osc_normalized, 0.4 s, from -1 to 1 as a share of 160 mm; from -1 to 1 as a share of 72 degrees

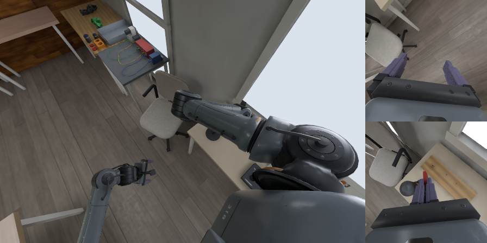R 210 -562 293, 37 -43 -82, -75 -66 0, 7. L 400 1 247, -8 -30 -95, -53 82 -22, 94. Base. Camera 199 -49 1046, 28 -35 -89, -78 -62 0

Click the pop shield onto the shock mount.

[-0.003, -0.001, 0.015, 0.000, 0.000, 0.000, 1.00, 0.000, 0.000, 0.000, 0.000, 0.000, 0.000, -1.00, 0.000, 0.000, 0.000]
